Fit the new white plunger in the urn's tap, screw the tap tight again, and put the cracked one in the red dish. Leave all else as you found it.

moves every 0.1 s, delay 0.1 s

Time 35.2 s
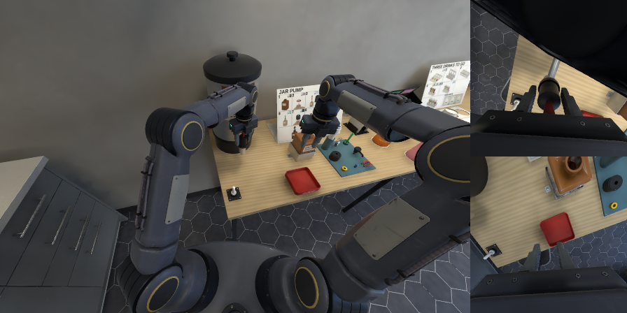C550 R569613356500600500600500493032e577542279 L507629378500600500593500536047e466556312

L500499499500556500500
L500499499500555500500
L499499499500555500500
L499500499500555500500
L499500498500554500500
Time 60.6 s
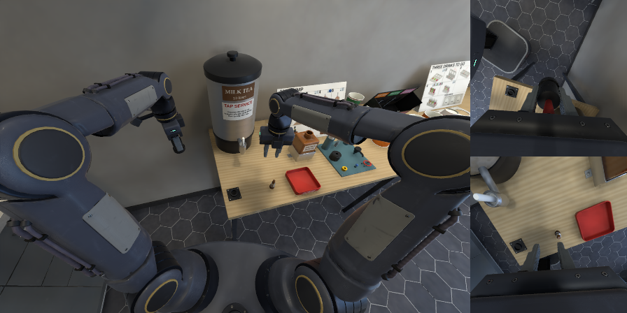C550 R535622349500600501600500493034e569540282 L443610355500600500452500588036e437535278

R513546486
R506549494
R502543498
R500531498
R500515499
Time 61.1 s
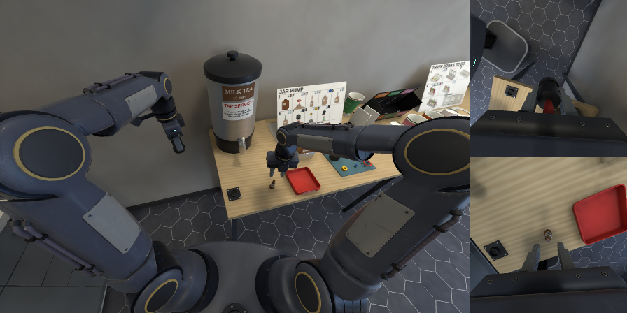C550 R542645342500600500600500493034e571542285 L443610355500600500452500588036e437535278

R500503499
hold
hold
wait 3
R499499500
hold
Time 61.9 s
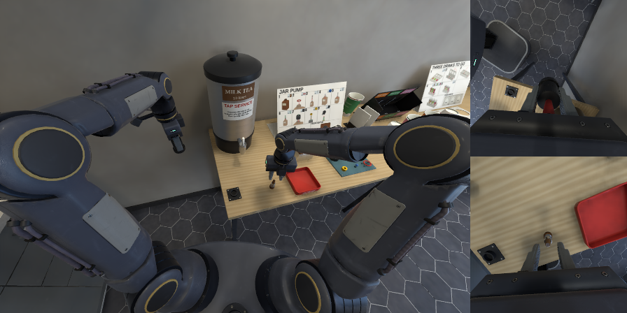C550 R542649342500600500600500493034e571543287 L443610355500600500452500588036e437535278

hold
R500500499
hold
R500504499500500500503
R500510499
R501516498
R500519498
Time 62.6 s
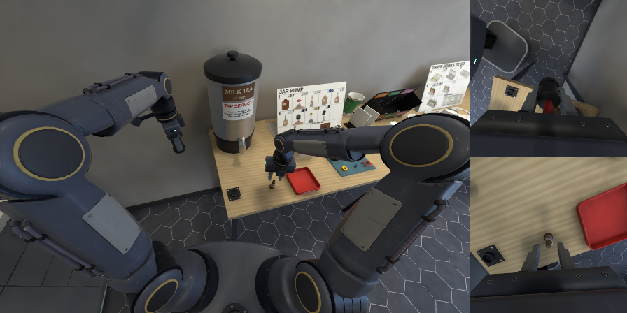C550 R542652342500600500600500493034e570544288 L443610355500600500452500588036e437535278

R500519499
R500516499
R500511499
R500505499
hold
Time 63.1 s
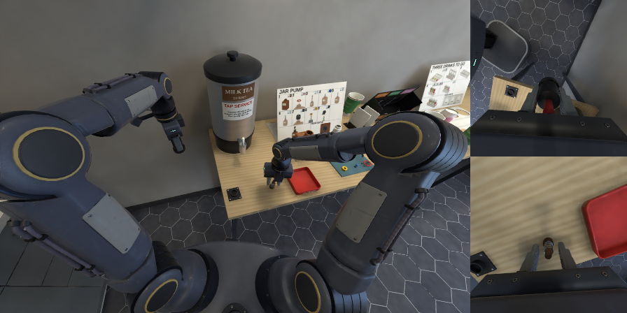C550 R542661342500600500600500493037e569547294 L443610355500600500452500588036e437535278

hold
R500499499500500500475
hold
R500499499
hold
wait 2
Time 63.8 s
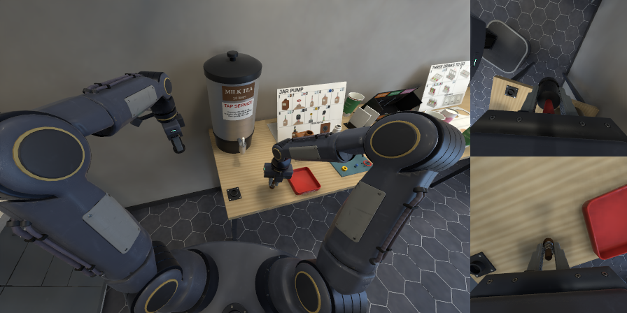C550 R542661342500600500600500493020e569547294 L443610355500600500452500588036e437535278

R500492499
R500480499
R500469499
R500463499
R500458499
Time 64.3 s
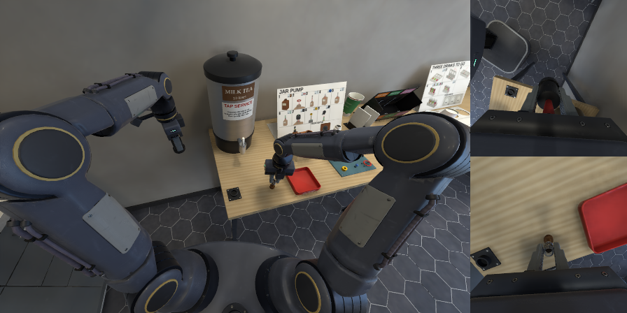C550 R542653342500600500600500493019e570544289 L443610355500600500452500588036e437535278

R500450500
R499447500
R497445501
R491449508
R482455518
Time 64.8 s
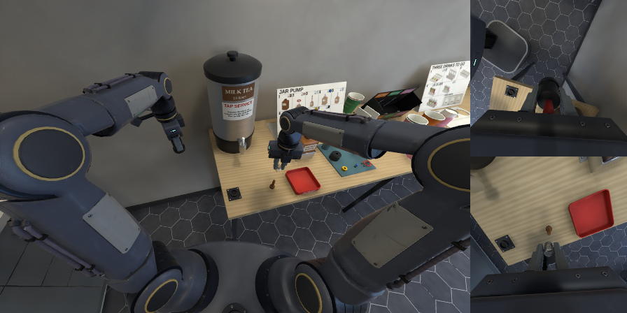C550 R541627343500600500600500493019e572539276 L443610355500600500452500588036e437535278

R473469527
R465483534
R462494538
R461499539e473520544
R461501539
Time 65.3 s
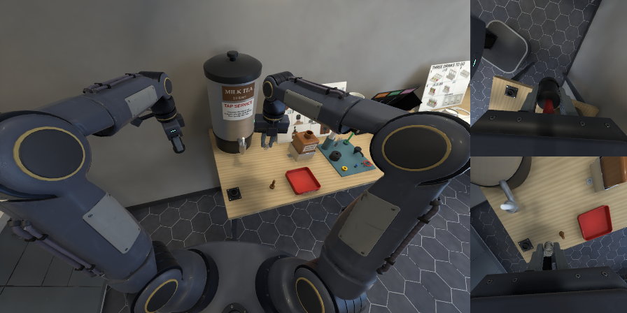C550 R526611358500600499600499493019e562543290 L443610355500600500452500588036e437535278

R462501538
R468504533
R479510522
R489511511
hold
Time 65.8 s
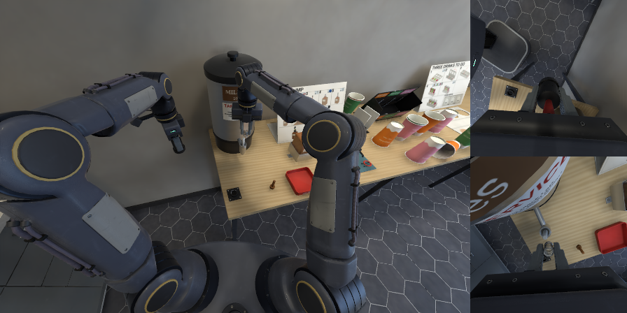C550 R509614377501600499600499493019e547556308 L444610355500600500452500588036e437535278

R500501500
hold
hold
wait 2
R501499498
hold
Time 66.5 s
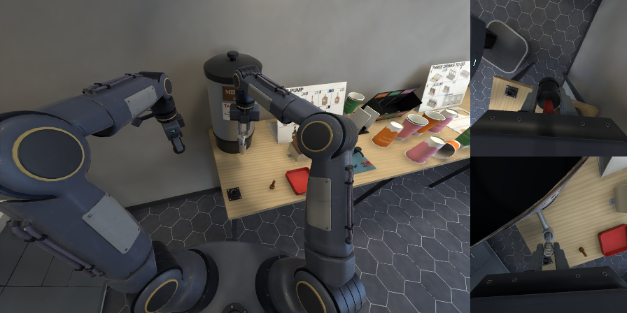C550 R507616378501600500600499493019e545557310 L443610355500600500452500588036e437535278

hold
hold
R501504500
R501509500
R501513500
R501514499
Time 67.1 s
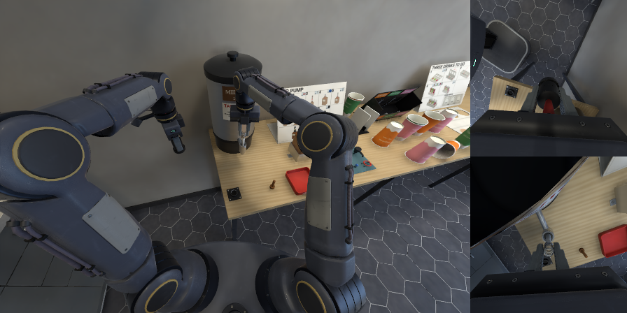C550 R508618378501600500600499493019e546557310 L443610355500600500452500588036e437535278

R500516499
R500518499
R501519499
R501516498
R500509498
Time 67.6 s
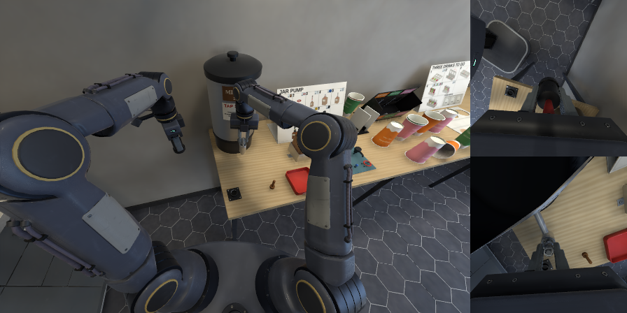C550 R508627378501600500600499493019e547558311 L443610355500600500452500588036e437535278

hold
R501500499
hold
R501499499500500500513
hold
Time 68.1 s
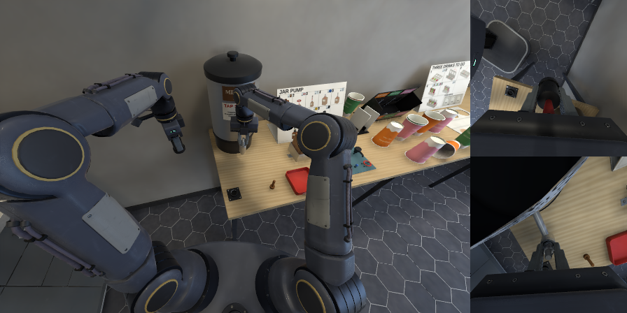C550 R508630378500600500600500493019e547559311 L443610355500600500452500588036e437535278

hold
hold
hold
hold
R500497499
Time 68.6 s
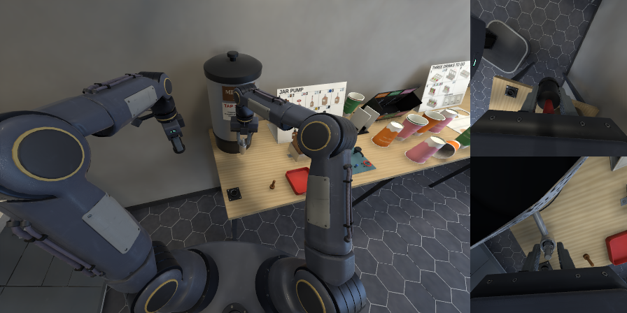C550 R508630378501600500600499493032e547559311 L443610355500600500452500588036e437535278

R500485499
R502472498
R509466490500500500503
R518469480 L503499499
R529484469 L514499503
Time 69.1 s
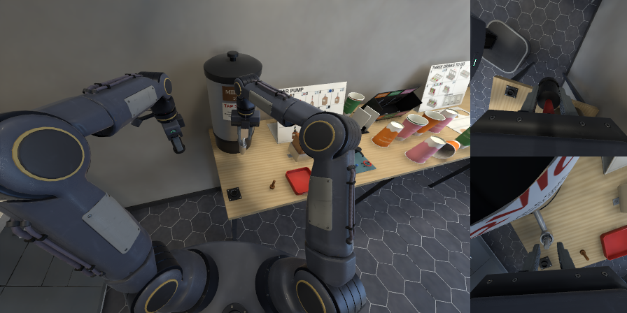C550 R509620377501600500600499493032e548556308 L444610355500600500452500588036e437535278

R536501463 L526499508
R539508461 L539499513500500500500
R539508460 L547499517
R538510460 L549500518
R536514462 L549500517
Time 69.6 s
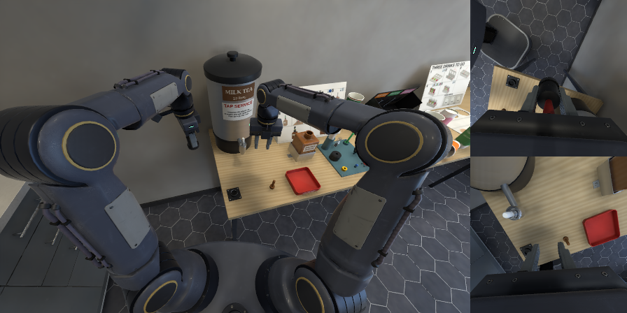C550 R527619358500600500600500493035e564543290 L459610361500600500452500588036e445536285

R531525467 L549499517
R524536475 L550499517
R514546485 L550500518
R505550493500500500500 L549500518
R501543497 L548500518
